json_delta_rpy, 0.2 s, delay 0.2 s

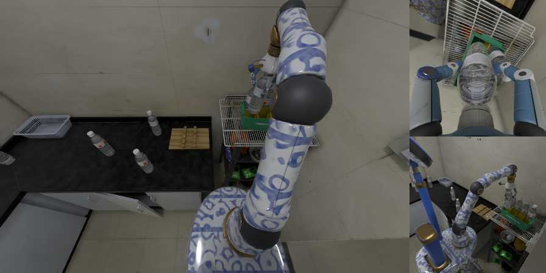R 563 -108 505, 10 -4 -99, 98 -17 11, 54, tips 0 -38 146, 27 23 146, -28 16 146. Base. Head 0 52. Camera 16 151 850, 62 0 -78, 0 -100 0

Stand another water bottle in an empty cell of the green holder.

{"arm": {"position": {"x": 2.5, "y": 0.3, "z": -1.2}, "rotation": {"roll": -0.2, "pitch": 0.9, "yaw": -0.7}, "grip": 0.28}}
